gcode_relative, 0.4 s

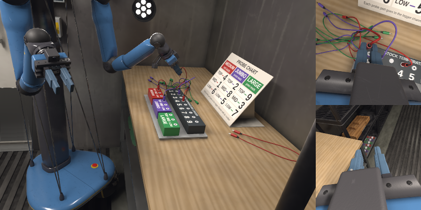R 524 -353 308, 89 -28 -37, -30 -95 0, 27. L 485 395 174, 31 59 -75, 81 -57 -11, 10. Base. Camera 1058 -730 581, -46 77 -44, 83 56 10

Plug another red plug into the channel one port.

T2 G91 G1 X-0.2 Y-7.0 Z-45.6 A-3.1 B-4.2 C3.9 S0.3
